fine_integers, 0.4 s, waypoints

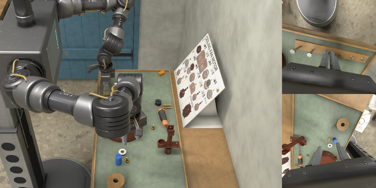R 435 -254 209, 0 0 -100, -86 -50 0, 46. L 320 231 40, 0 0 -100, -1 100 0, 8. Base. Camera 405 -1148 1294, 5 73 -69, 100 -4 4
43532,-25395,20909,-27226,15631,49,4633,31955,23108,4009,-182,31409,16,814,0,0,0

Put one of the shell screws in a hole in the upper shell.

43532,-25410,20906,-27225,15631,49,4633,34380,21241,9082,-7177,30565,-9,658,1,0,0
